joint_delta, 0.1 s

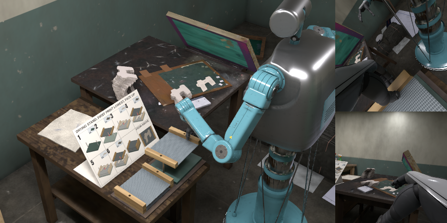R joints -67 49 16 115 18 27 58, 241 -339 199, 42 61 -67, 90 -17 41, 96, tips 15 -12 123, 21 106 124, 4 106 125. L joints 9 30 -10 111 54 -92 -70, 369 246 152, 12 20 -97, 0 98 20, 17, tips 15 -31 124, 20 -63 125, 4 -63 125. Torso joints 369. Base. Camera -502 1583 1500, 48 -64 -60, -80 -60 1

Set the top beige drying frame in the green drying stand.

R501500499499500500500500t500500500i500500500m500500500 L507482477508478499522485t502479493i500513496m500507497 B500500500
